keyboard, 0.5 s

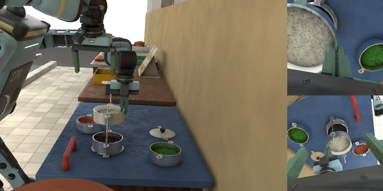R -149 176 963, 3 97 24, -99 0 13, 110. L -56 367 1140, 1 100 1, 100 -1 2, 3. Base. Camera 540, 2 25 97, 100 -6 0

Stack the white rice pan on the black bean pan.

L> f65 x3
